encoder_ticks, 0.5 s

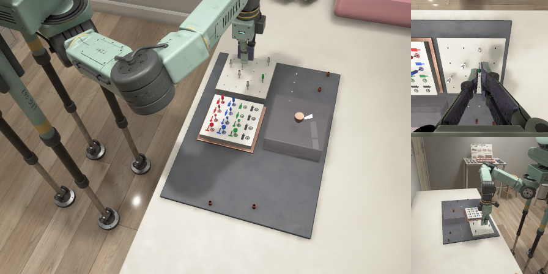R joints 32 109 -83 115 -70 89 -102, 605 205 859, 0 0 -100, -10 100 0, 5. Torso joints 563. Base. Camera 856 -524 1628, -27 48 -83, 92 40 -6
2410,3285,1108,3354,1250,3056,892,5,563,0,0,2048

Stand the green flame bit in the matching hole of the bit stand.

2547,3279,1173,3337,1270,3118,761,0,563,0,0,2048
